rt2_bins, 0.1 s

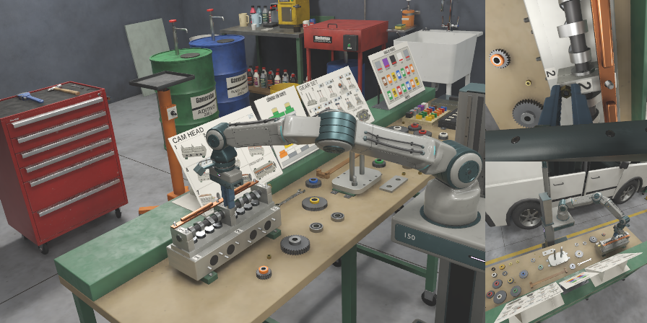R 440 -533 182, -1 0 -100, -12 -99 0, 12. Base. Camera 1350 482 906, -64 -66 -40, -69 72 -9

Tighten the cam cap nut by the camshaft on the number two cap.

0 128 128 128 128 129 111 255 128 128 128
